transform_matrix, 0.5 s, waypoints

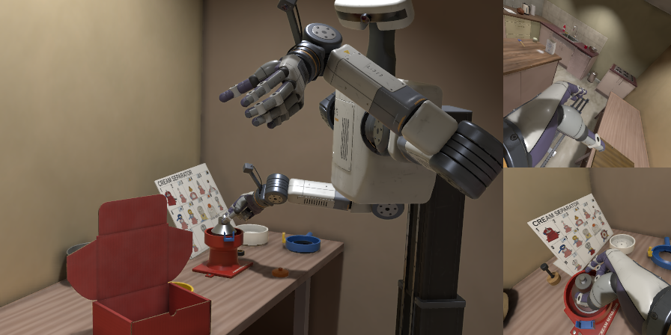R 331 -557 164, 72 -13 -68, -17 -99 1, 30, tips 16 15 124, 16 77 126, 7 44 65, -10 41 58, -22 41 53. L 448 512 626, 87 16 -46, 19 -98 1, 96, tips 15 12 123, 21 -106 124, 4 -106 125, -13 -107 122, -28 -104 102. Base. Camera 596 1618 723, -15 -97 -18, -99 15 3
right matrix: 0.671 -0.172 0.721 0.331 -0.111 -0.985 -0.132 -0.557 0.733 0.009 -0.680 0.164; gripper: 0.030; thumb: 0.016 0.015 0.124; index: 0.016 0.077 0.126; middle: 0.007 0.044 0.065; ring: -0.010 0.041 0.058; little: -0.022 0.041 0.053
left matrix: 0.452 0.185 0.872 0.448 0.098 -0.983 0.158 0.512 0.886 0.014 -0.463 0.626; gripper: 0.096; thumb: 0.015 0.012 0.123; index: 0.021 -0.106 0.124; middle: 0.004 -0.106 0.125; ring: -0.013 -0.107 0.122; little: -0.028 -0.104 0.102
base: 0.000 0.000 0.000

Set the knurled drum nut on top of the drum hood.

right matrix: 0.704 -0.176 0.688 0.302 -0.119 -0.984 -0.131 -0.566 0.700 0.010 -0.714 0.204; gripper: 0.034; thumb: 0.015 0.014 0.124; index: 0.015 0.081 0.126; middle: 0.007 0.043 0.073; ring: -0.010 0.041 0.065; little: -0.021 0.039 0.059
left matrix: 0.452 0.186 0.872 0.448 0.098 -0.983 0.158 0.512 0.887 0.014 -0.462 0.626
